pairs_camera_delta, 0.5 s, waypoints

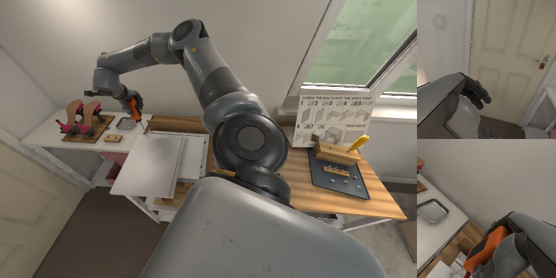R -366 -141 716, 0 66 75, -1 -75 66, 36, tips 18 21 124, 26 73 125, 6 73 124, -14 66 121. L -498 247 248, -26 -4 96, 93 -28 24, 49, tips 17 -14 124, 27 -80 125, 6 -80 125, -16 -81 121. Base. Head -64 49. Camera 1486, 0 -65 -76

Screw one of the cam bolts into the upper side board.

R: position x=-4 y=+0 z=+3 rotation rx=+0.1 ry=+0.0 rz=+0.2 grip=-15 thumb thumb_x=+6 thumb_y=+34 thumb_z=-11 index index_x=-2 index_y=-23 index_z=-7 middle middle_x=+0 middle_y=-11 middle_z=-3 ring ring_x=+0 ring_y=+0 ring_z=+0 | L: position x=-1 y=+0 z=+1 grip=+1 thumb thumb_x=+0 thumb_y=+0 thumb_z=+0 index index_x=+0 index_y=+0 index_z=+0 middle middle_x=+0 middle_y=+0 middle_z=+0 ring ring_x=+0 ring_y=+0 ring_z=+0 | base forward=+0 left=+0 turn_left=+0.0 | head pan=+0.1 tilt=+0.0
